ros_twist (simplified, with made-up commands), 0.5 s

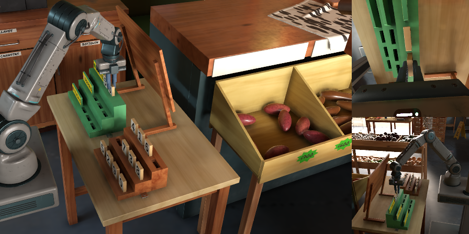R 492 324 168, 0 -1 -100, 100 4 0, 11. Base. Camera 45 -1117 1103, 38 72 -58, 90 -42 7

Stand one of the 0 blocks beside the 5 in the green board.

twist: {linear: {x: 0.000, y: 0.000, z: 0.014}, angular: {x: 0.00, y: 0.00, z: 0.00}}
gripper: {position: 0.022}
cmd_vel: {linear: {x: 0.000, y: 0.000}, angular: {z: 0.000}}
